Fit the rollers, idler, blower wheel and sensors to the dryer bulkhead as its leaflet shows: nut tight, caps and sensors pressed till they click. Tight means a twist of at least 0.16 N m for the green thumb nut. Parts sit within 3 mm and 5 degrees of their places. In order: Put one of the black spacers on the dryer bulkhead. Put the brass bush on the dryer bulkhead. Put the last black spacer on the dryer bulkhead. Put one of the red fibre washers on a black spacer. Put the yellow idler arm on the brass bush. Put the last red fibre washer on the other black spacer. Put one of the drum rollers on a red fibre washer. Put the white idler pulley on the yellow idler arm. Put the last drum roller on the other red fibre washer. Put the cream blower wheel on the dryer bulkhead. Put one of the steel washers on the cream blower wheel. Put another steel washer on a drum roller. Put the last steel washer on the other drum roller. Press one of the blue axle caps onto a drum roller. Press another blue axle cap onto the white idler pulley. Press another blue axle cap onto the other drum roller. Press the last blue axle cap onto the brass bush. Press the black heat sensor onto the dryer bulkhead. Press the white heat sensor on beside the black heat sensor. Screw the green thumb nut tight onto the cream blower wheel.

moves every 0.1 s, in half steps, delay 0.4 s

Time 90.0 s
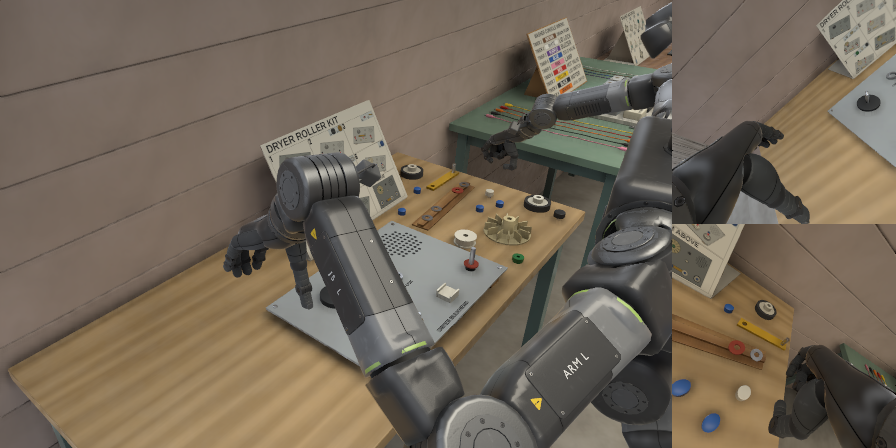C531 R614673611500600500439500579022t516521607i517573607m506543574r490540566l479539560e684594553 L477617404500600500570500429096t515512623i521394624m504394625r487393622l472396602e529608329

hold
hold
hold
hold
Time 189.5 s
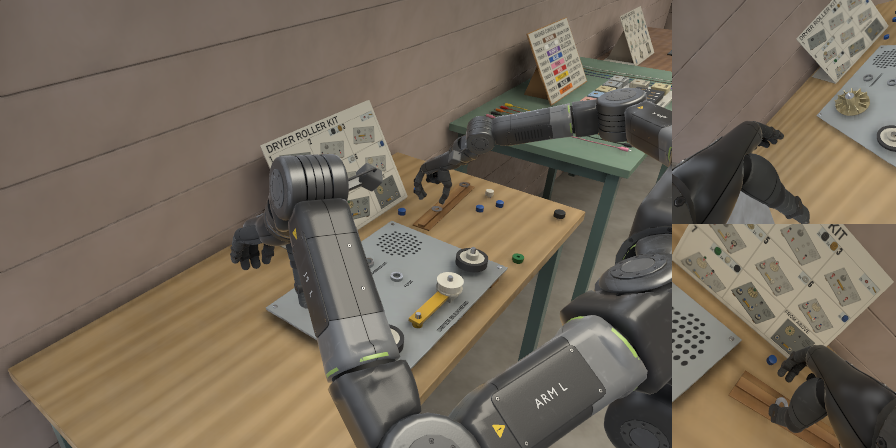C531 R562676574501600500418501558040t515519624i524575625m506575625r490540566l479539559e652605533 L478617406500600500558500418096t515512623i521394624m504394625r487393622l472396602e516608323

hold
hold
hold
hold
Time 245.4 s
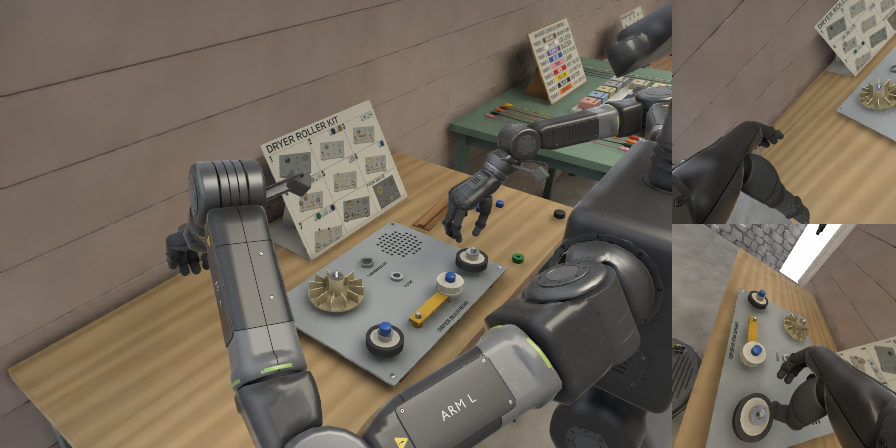C531 R570661506498600500406498465033t515523624i523570625m507571625r490540566l478539559e667600525 L456617403500600500558500419096t515512623i521394624m504394625r487393622l472396602e494608320

R555520605499530499500
R556520606500530500500
R556520606501530499500
R555520605501530499500
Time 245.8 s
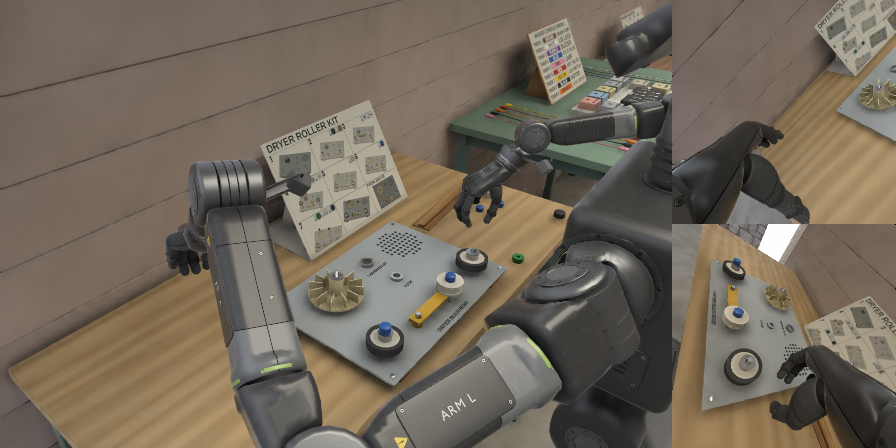C531 R579665524498600500402498481033t515523624i523570625m507571625r490540566l478539559e678600519 L456617403500600500558500419096t515512623i521394624m504394625r487393622l472396602e494608320

R555518605500530497500
R555518605499528499500
R555518608500528500500
R555522605501530499500
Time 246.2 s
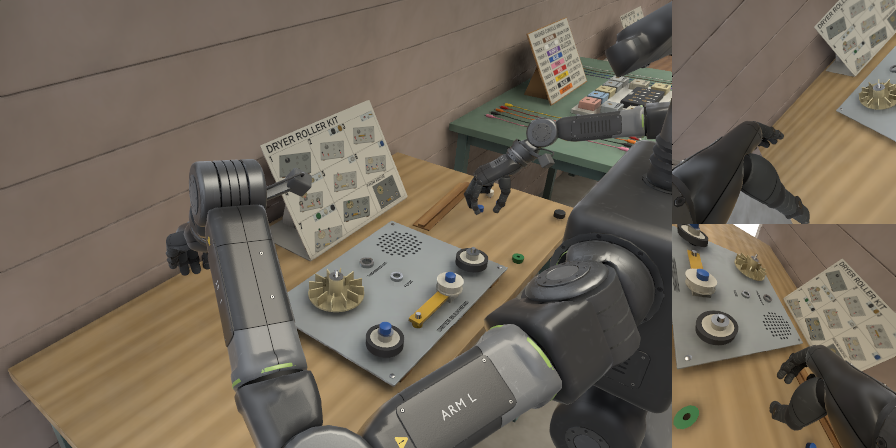C531 R590669544499600500400499501033t515523624i523570625m507571625r490540566l478539559e682600516 L456617403500600500558500419096t515512623i521394624m504394625r487393622l472396602e494608320

R554524603501530499500
R551524595501526499500e471502519 Le499500499
R544524585501520499500
R532522566501514499500
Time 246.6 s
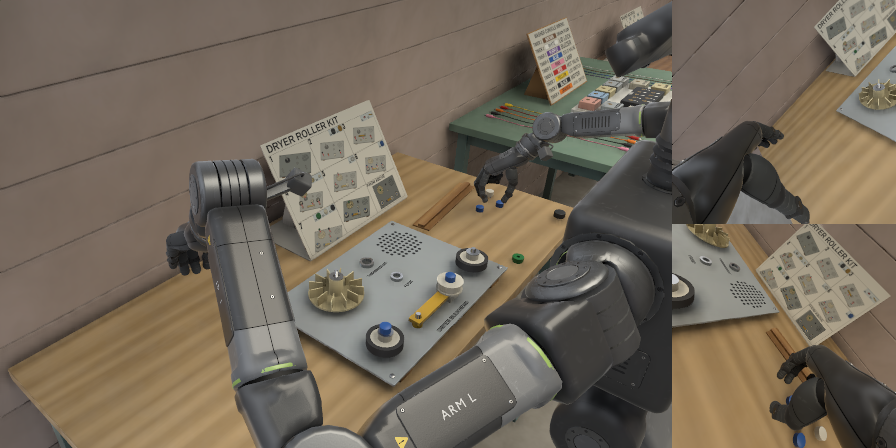C531 R602673568499600499403499523033t515523624i523570625m507571625r490540566l478539559e682601516 L457617403500600500558500419096t515512623i521394624m504394625r487393622l472396602e494608320

R523524542
R512518522
R505508509
hold
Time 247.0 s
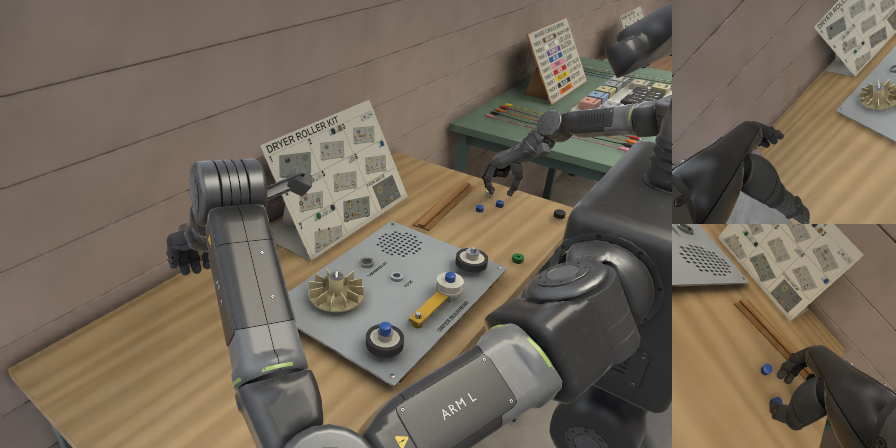C531 R611678586500600500408500538033t515523624i523570625m507571625r490540566l478539559e677601520 L457617403500600500558500419096t515512623i521394624m504394625r487393622l472396602e494608320

hold
hold
hold
R499498499
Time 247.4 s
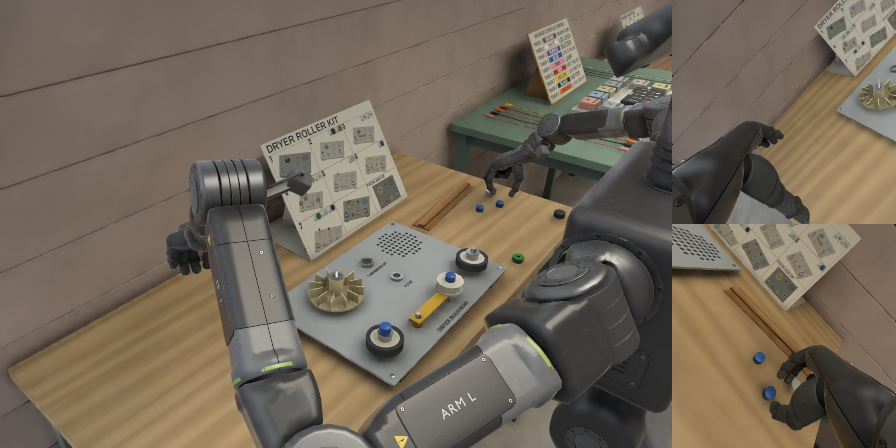C531 R614681590500600499408500540033t515523624i523570625m507571625r490540566l478539559e673603522 L457617403500600500558500419096t515512623i521394624m504394625r487393622l472396602e494608320

R497496497
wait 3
R501508499
R501516499
R499526499
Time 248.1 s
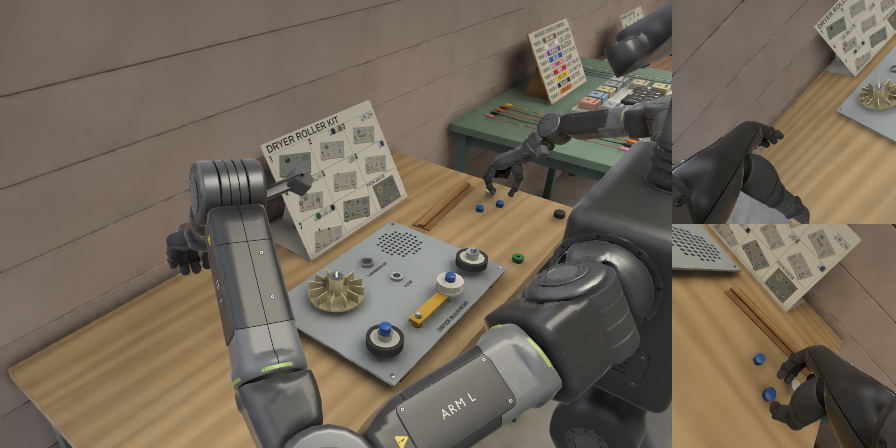C531 R613681590500600500408500540033t515523624i523570625m507571625r490540566l478539559e673603522 L457617403500600500558500419096t515512623i521394624m504394625r487393622l472396602e494608320

R499530499501500501500t500502500i500498500m500497500
R499530499t500505500i500495500m500495500
R501522499
R500510500t500504500i500495500m500495500
Rt500504500i500495500m500495500
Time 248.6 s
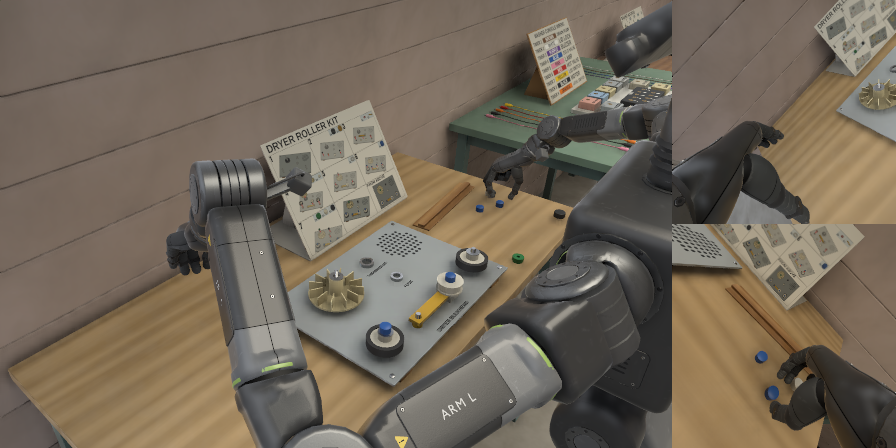C531 R613684589500600500408500540033t515523624i523570625m507571625r490540566l478539559e672604522 L457617403500600500558500419096t515512623i521394624m504394625r487393622l472396602e494608320

R499498499i500495500m500495500
Rt500504500i500495500m500495500
Rt500499500i500499500m500495500
Rt500502499i500498499m500499499
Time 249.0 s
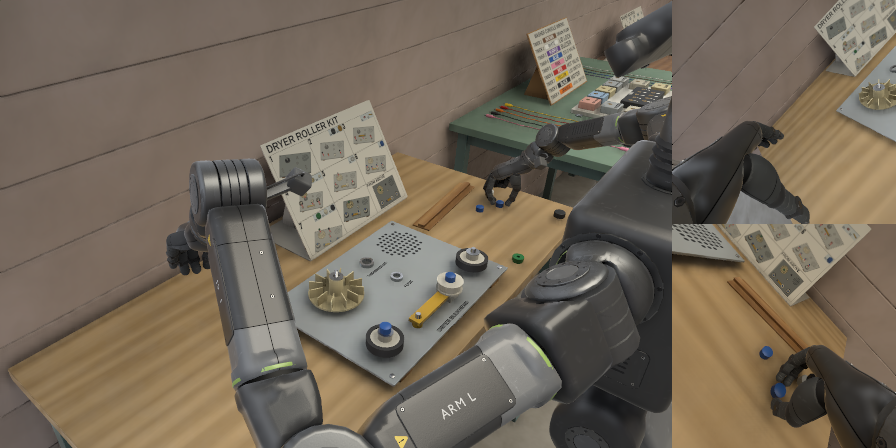C531 R613689590500600500408500540023t515527624i523565625m507566625r490540566l478539559e670606523 L457617403500600500558500419096t515512623i521394624m504394625r487393622l472396602e494608320

Rt501510497i499496498m499497498r500501498l501500499
Rt502517495i499493498m499495497r500500497l501500497
Rt501513497i499495499m500496498
R499492496i499494498m500495498r500500497
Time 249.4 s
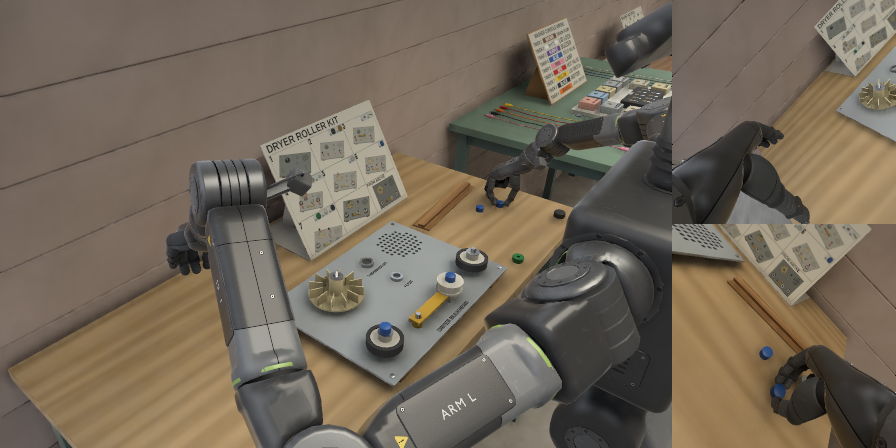C531 R613689589500600500408500540017t515529625i524561626m507561626r490540566l478539559e670606523 L456617403500600500558500419096t515512623i521394624m504394625r487393622l472396602e494608320

R493478487i499493498r500500497l501500498
R485464467500494500500l501500498
R472456441500486500500t501512497r500500497l500500498
R461456415500478500500m500494498l500500498
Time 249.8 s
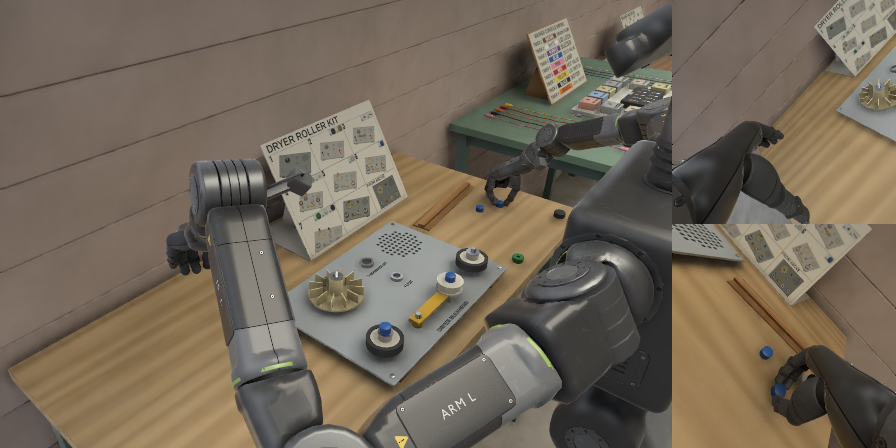C531 R613689589500600500408500540014t515531624i524561625m506560625r490540563l479539557e670606523 L457617403500600500558500419096t515512623i521394624m504394625r487393622l472396602e494608320

R453458401500472500500r500501497l500500498
R451464395500468500500t501514495i498492497m500493497l500501498
R448468392500466500500t502515495i498491497r500501498
R447472391497466500500t502517495i498490497m499491497l500501499
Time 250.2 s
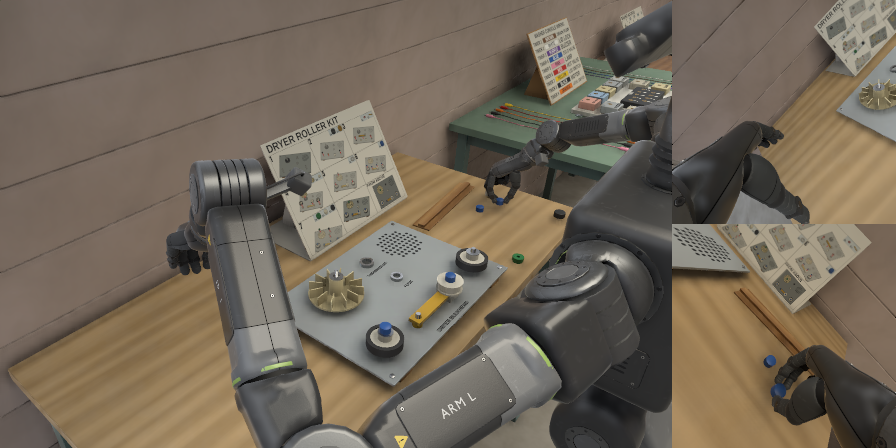C531 R612685586500600500407500538014t515531624i524561625m506560625r490540561l479539555e675603521 L456617403500600500558500419096t515512623i521394624m504394625r487393622l472396602e494608320

R447472391497466500500m499492497r500501499l500501499
R447472391497466500500
R448474392500466500500
R448474392500468500500r499501499l500501499
